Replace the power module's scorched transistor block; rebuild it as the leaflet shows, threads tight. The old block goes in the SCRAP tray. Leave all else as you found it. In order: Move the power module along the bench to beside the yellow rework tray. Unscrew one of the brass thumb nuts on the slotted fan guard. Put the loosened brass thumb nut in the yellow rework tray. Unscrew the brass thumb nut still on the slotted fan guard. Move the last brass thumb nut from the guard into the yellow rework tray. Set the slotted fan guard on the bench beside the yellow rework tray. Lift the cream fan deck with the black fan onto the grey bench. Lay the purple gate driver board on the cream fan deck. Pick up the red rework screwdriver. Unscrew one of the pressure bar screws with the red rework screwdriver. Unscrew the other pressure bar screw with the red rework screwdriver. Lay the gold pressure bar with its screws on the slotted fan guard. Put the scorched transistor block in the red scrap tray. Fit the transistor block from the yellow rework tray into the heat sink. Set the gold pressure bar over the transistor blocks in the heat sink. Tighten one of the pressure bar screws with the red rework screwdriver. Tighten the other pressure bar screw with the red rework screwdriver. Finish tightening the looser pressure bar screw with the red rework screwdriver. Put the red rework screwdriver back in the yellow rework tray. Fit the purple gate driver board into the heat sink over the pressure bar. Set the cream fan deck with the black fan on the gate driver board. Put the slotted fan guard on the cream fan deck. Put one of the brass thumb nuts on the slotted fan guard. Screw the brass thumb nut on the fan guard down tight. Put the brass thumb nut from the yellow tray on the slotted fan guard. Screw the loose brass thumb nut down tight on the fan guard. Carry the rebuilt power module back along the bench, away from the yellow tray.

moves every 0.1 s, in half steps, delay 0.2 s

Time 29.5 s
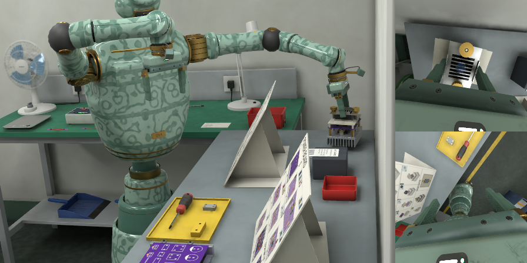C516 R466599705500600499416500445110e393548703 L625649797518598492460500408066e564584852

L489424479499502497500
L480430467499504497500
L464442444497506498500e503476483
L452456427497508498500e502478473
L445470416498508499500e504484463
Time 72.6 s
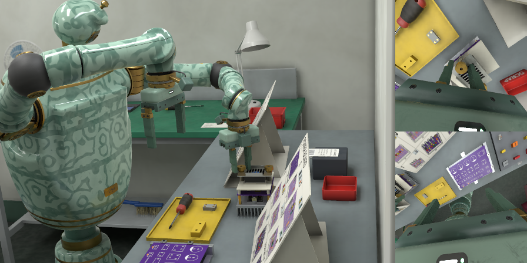C516 R474599591501600500448500415110e409549558 L519653673500600500595500532035e510594745

L498500500500530500465
hold
hold
hold
L500498500500490500500
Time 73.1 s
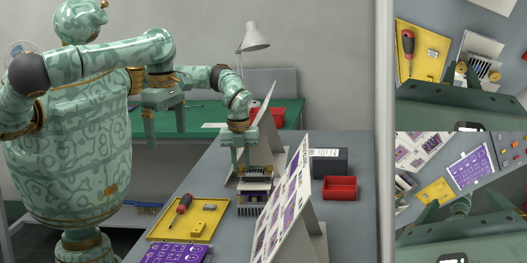C516 R474599591501600500448500415110e409549558 L519653673500600500599500488024e510597745

L500498500500450500500
L500498502500406500500
L500498502500382498500
L500498502502376498500e504476498
L500498502502376498500
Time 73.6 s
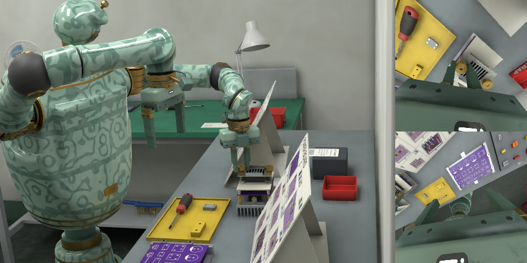C516 R474599591501600500448500415110e409548558 L519653673500600500595500533024e510596745

L500498500502378498500
L498498500502378498500
L498498502502378498500
L498498502502378498500
L498498500502378500500
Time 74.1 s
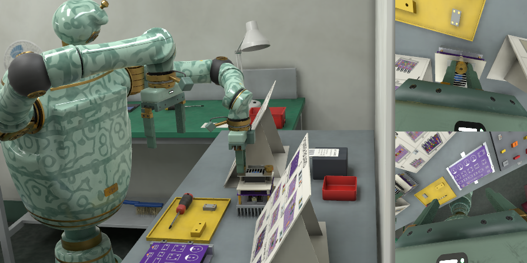C516 R474599591501600500448500415110e409549558 L519653673500600499512501599024e510591745

L498498500502376500500
L498498500502378500500
L498498500502378500500e502476494
L498498500502376500500
L498498500502376500500
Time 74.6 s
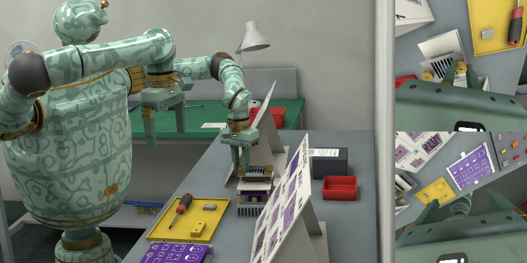C516 R474599591501600500448500415110e409549558 L519653673500600499417501555024e511587745

L500498500502378500500
L500498500502378498500
L500498500502376498500
L500498500500378498500
L500498500500378498500
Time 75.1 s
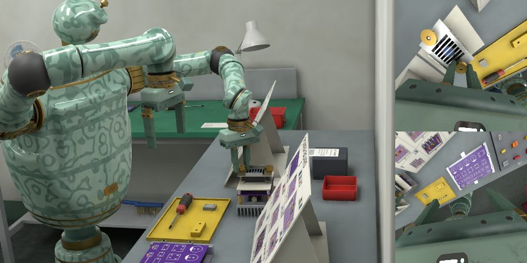C516 R474599591501600500448500415110e409548558 L519653673500600500414500449024e511582743

L500498500502378498500e501476490
L500498500502376498500
L500498500502378498500
L500498500502378498500
L500498500502378498500
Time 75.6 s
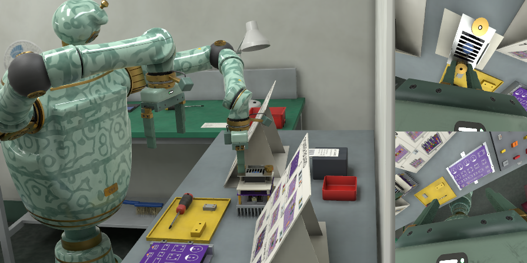C516 R474599591501600500448500415110e409549558 L519653673500600499507499400024e511577742

L500498500502386500500
L500498500502426500500
hold
hold
L500498500500500500500
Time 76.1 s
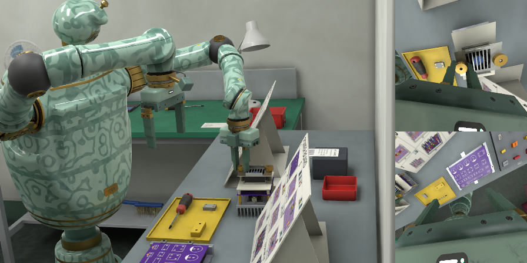C516 R474599591501600500448500415110e409548558 L519653673500600500581500442024e511573741

hold
L500498500500500500511
hold
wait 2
L498500502500510500500
L498500502500550500500
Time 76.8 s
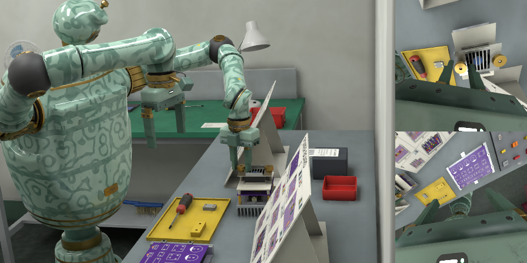C516 R474599591501600500448500415110e409548558 L520653673500600500582500442035e511572740

L498500500500594502500
L498498500500616502500
L500498500500622502500
L500498500498624500500
L500500500498624502500
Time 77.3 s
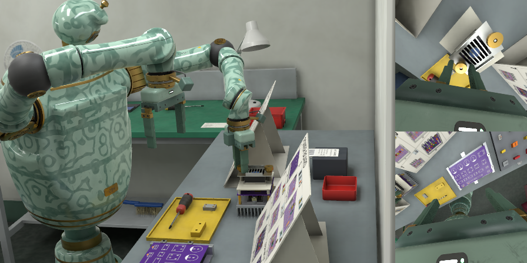C516 R474599591501600500448500415110e409548558 L519653673500600500528500404035e511575741

L498500502500622502500e500510502
L498500502500622502500
L500498500498624500500
L500500500498622500500
L500500500500622500500
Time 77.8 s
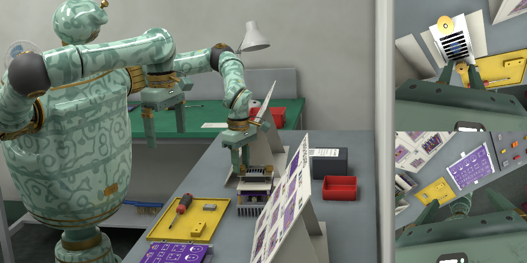C516 R474599591501600500448500415110e409548558 L519653673500600500426500432035e511580743

L498500500500622502500
L498500500500622502500
L500500500500622500500
L500498500500622500500
L498498502500622502500
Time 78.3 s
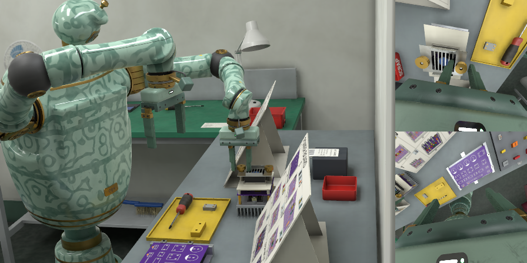C516 R474599591501600500448500415110e409548558 L519653673500600500407500536035e511585744

L498500502500622502500
L500500500498622502500e498512502
L500500500498622502500
L500498500498622500500
L498500500500622500500
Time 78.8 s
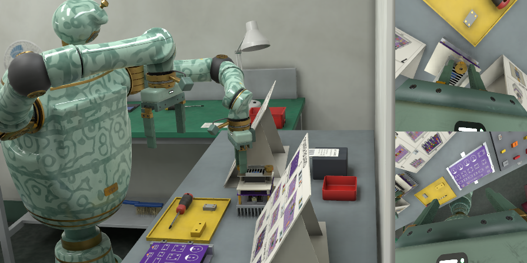C516 R474599591501600500448500415110e409548558 L519653673500600500491500600035e511589745

L498500500500622502500
L498500500500624502500
L500498500498624502500
L500498500498622502500
L500500502498614500500
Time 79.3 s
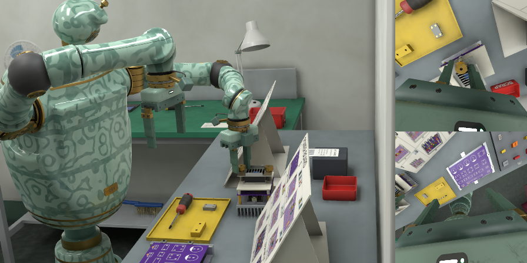C516 R474599591501600500448500415110e409548558 L519653673500600500586500552035e510594745

L500500500500574500500
L500498500500528500465
L498498500
hold
hold
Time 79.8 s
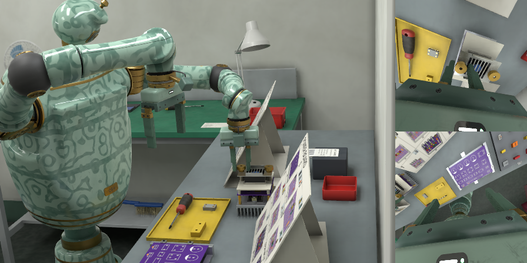C516 R474599591501600500448500415110e409548558 L519653673500600500599500488024e510597745

L498500500500492500500e502492500
L498500500500450500500
L498500500500406498500
L498500500500382498500
L500500502502378498500
